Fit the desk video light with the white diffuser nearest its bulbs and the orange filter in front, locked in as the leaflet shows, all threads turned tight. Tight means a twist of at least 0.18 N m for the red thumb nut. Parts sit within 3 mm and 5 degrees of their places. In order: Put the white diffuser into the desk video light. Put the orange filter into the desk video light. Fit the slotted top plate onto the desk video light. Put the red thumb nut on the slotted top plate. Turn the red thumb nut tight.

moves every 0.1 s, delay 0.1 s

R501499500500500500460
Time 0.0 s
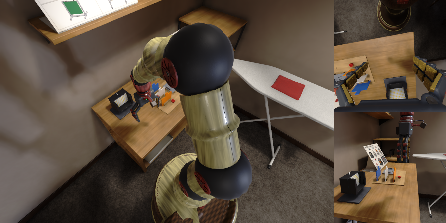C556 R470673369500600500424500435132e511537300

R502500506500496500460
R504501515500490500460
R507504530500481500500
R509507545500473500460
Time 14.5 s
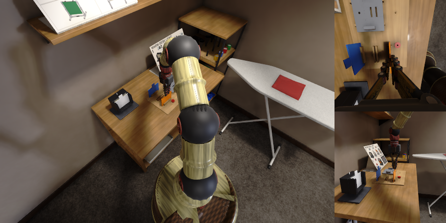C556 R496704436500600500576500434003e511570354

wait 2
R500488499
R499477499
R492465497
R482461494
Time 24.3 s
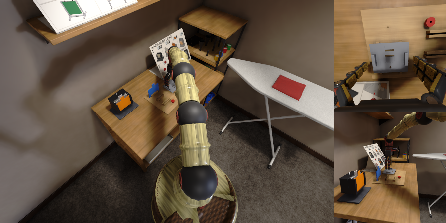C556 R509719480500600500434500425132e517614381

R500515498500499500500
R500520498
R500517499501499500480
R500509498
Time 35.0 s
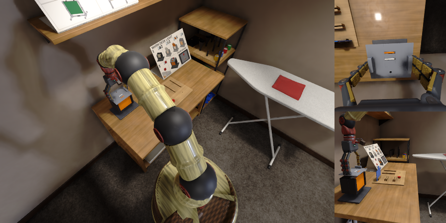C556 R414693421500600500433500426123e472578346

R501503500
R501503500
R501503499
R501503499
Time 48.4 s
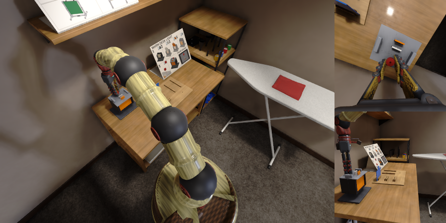C556 R408693427500600500463500407025e468584349

R502500497500556500500
R502501497500555500500
R501501497500555500500
R501501497499555500500
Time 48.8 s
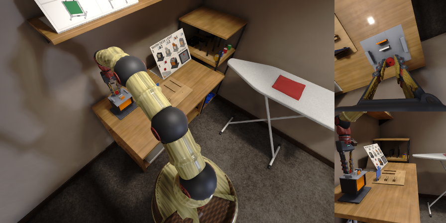C556 R408693427500600501408500461025e468584349

R501501497499555500500
R501501497500555500500
R500501497500555500500
R500501497499555500500
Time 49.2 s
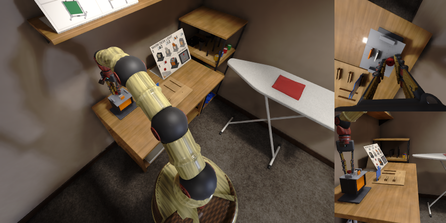C556 R408693427500600501407500537025e468584349

R500501497499555500500
R500501497500555500500
R500501498500555500500
R500501498500555500500
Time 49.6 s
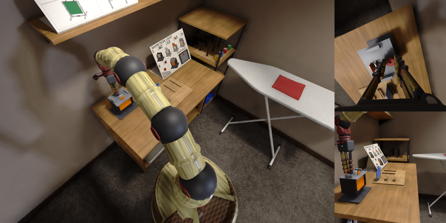C556 R408693427500600500460500592025e468584349

R500501498500555500500
R500501498500555500500
R500501498500552500510
R500501499500537500500
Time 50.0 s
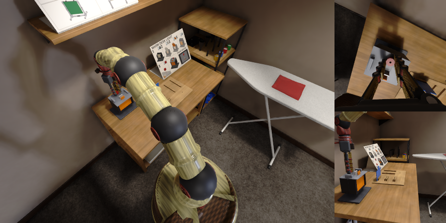C556 R408693427500600500536500593025e468584350

R500501499500521500500
hold
hold
hold
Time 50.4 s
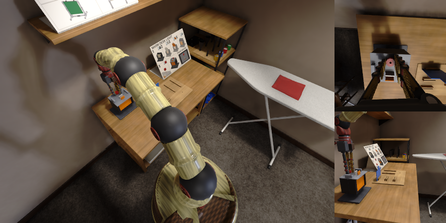C556 R408694427500600500560500580030e468585350

hold
hold
hold
hold
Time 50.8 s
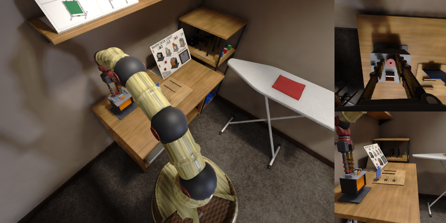C556 R408694427500600500560500580035e468585349

hold
R501498499500478500500
R501497499500456500500
R501497499500446501500
R502498499500445501500
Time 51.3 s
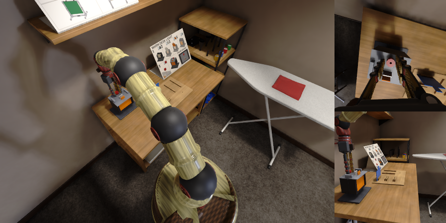C556 R408694427500600500533500594035e468584349

R502498500500445500500
R501498500500445500500
R501498499499444500500
R501498499499444500500
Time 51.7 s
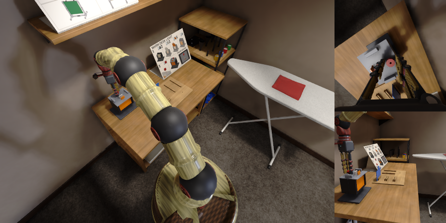C556 R408693427500600500457500590035e468584349

R501497500500445500500
R502498500500445500500
R502498499500445500500
R501498499500445500500
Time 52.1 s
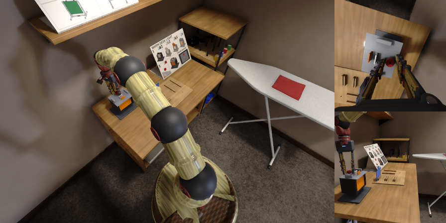C556 R408693427500600500405500532035e468584349

R501497499500444501500
R501498499499444500500
R502498500499445500500
R501498500500445500500
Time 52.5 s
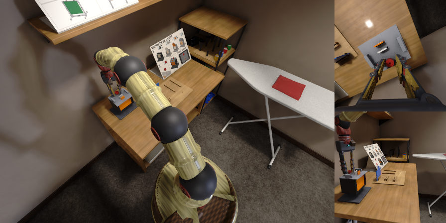C556 R408693427500600500411500454035e468584349

R501498499500445501500
R501498498500444500500
R502498499500444500500
R501498500500445500500
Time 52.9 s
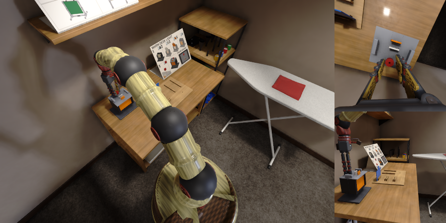C556 R408693427500600500471500404035e468584349

R501498500500445500500
R501498500500445500500
R502497499500445501500
R502497499499445501500
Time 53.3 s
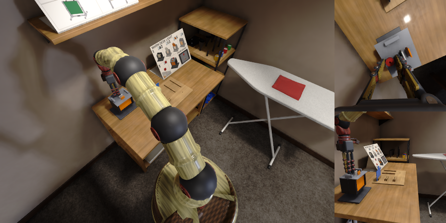C556 R408693427500600500548500412035e468584349

R501497499500444500500
R501499500500444500500
R501498499500445500500
R502498499500448500481
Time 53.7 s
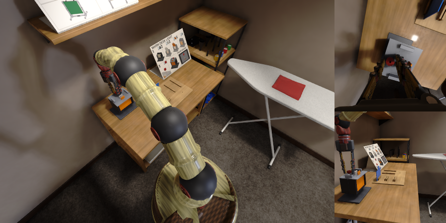C556 R408693427500600500596500474035e468584349

R501497499500463500500
R501498499500480500500
hold
R502499499500498501500
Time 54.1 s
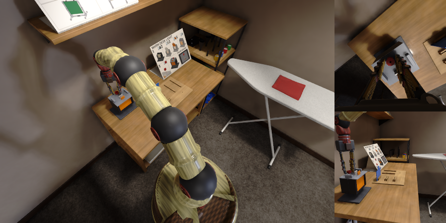C556 R408692427500600500596500527032e468584349

hold
hold
hold
hold
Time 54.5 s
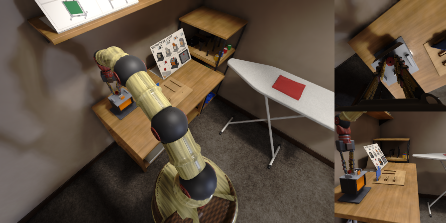C556 R408692427500600500596500529026e468583349

R501498499500522500500
R501498499500544500500
R501499499500555500500
R501499499500555500500
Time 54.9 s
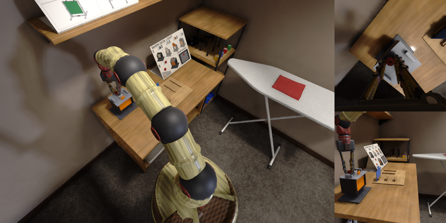C556 R408692427500600500600500499026e468583349

R502499499500555500500
R502499499500556500500
R502499499500556500500
R502499499500556500500
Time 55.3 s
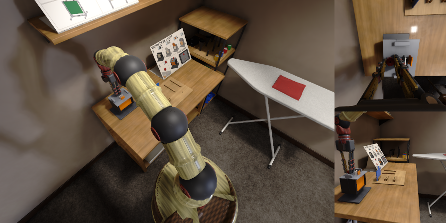C556 R408692427500600500569501428026e469584349

R502499498500555500500
R502499498500555500500
R502499498500556500500
R502499498500556500500
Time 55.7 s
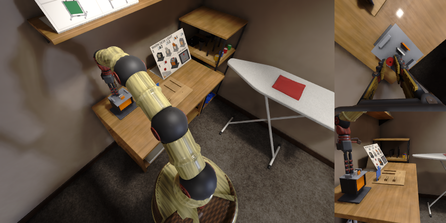C556 R408692427500600500497500400026e469584349

R502499497500555500500
R502499497500555500500
R502499497500556500500
R502499497499556499500
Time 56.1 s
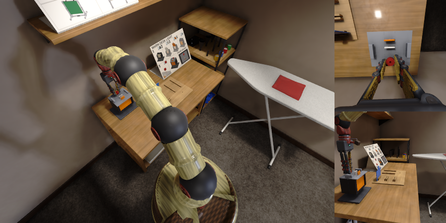C556 R408693427499600501426500432026e469583348

R501499497499555500500
R501499497500555500500
R501499497500556500500
R500499497500556500500
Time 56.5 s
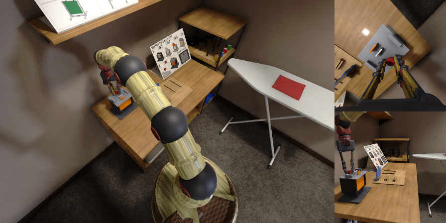C556 R408693427500600501400500506026e468584349

R500499497499555500500
R500499497500555500500
R500499497500556500500
R500499498500556500500
